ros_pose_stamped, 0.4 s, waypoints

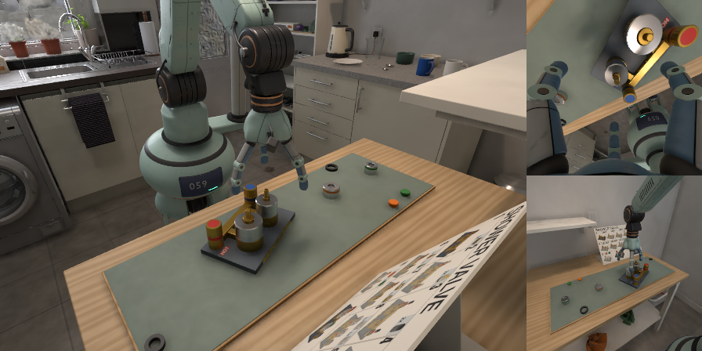R 416 54 141, -1 0 -100, -79 -61 1, 141, tips 0 -79 147, 68 39 147, -68 39 147. Base. Camera 901 -203 469, -77 39 -51, 46 89 -2
pose: {position: {x: 0.4160, y: 0.0537, z: 0.1405}, orientation: {x: 0.897, y: -0.443, z: -0.005, w: 0.001}}
gripper: {position: 0.1411}
thumb: {thumb_x: 0.0000, thumb_y: -0.0788, thumb_z: 0.1473}
index: {index_x: 0.0677, index_y: 0.0392, index_z: 0.1468}
middle: {middle_x: -0.0679, middle_y: 0.0395, middle_z: 0.1472}
base: {forward: 0.0000, left: 0.0000, turn_left: 0.000}

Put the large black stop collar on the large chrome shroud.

pose: {position: {x: 0.3965, y: 0.0956, z: 0.1385}, orientation: {x: 0.913, y: -0.408, z: -0.004, w: 0.002}}
gripper: {position: 0.1082}
thumb: {thumb_x: 0.0000, thumb_y: -0.0648, thumb_z: 0.1471}
index: {index_x: 0.0500, index_y: 0.0288, index_z: 0.1468}
middle: {middle_x: -0.0520, middle_y: 0.0299, middle_z: 0.1471}
base: {forward: 0.0001, left: 0.0000, turn_left: 0.000}
